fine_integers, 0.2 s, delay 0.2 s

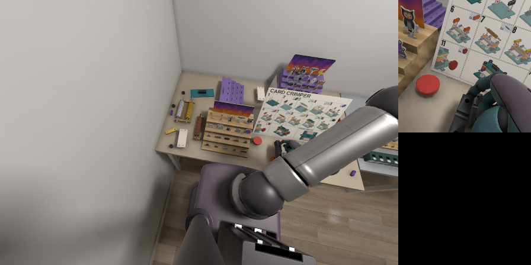R 343 -222 92, -3 40 -92, 100 0 -3, 45, tips 15 5 124, 15 87 125, 6 45 63, -10 42 56, -22 41 51. Base. Camera 2 164 880, 42 8 -90, 19 -98 0
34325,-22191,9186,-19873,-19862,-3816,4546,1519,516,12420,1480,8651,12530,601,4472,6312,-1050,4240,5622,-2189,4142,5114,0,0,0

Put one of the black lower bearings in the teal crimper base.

36103,-32182,14921,-19667,-19503,-3603,3035,1604,2273,12357,1614,6932,12450,601,4480,6313,-1071,4265,5588,-2149,4139,5112,8,-10,0
